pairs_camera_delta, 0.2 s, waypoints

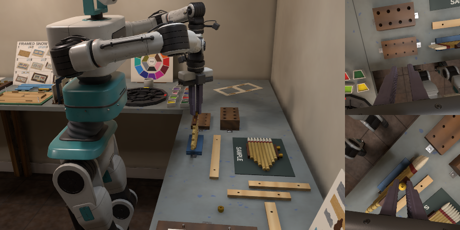R 92 -15 1352, 3 93 37, 88 -20 43, 17. L 105 -192 1503, 3 93 37, -13 37 -92, 24. Base. Camera 628, -3 -93 -37

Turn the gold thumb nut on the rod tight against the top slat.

R: position x=+0 y=+1 z=+0 rotation rx=+0.8 ry=+25.1 rz=+10.0 grip=-17 | L: position x=+0 y=+0 z=+0 | base forward=+0 left=+0 turn_left=+0.0
